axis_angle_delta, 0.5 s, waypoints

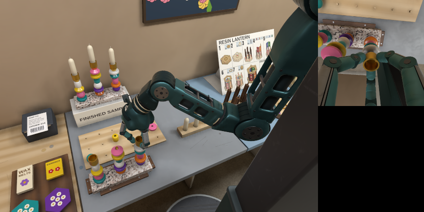R 149 335 171, 0 0 -100, -7 -100 0, 24, tips 0 -20 152, 18 10 152, -18 10 152. Base. Camera -283 315 730, 73 -7 -68, -7 -100 3

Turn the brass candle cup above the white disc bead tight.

position: 0.0 0.0 0.0; rotation: -0.02 0.00 1.00 13.1; gripper: 2.7; thumb: 0.0 -0.2 0.0; index: 0.1 0.1 0.0; middle: -0.1 0.0 0.0
base: 0.0 0.0 0.0
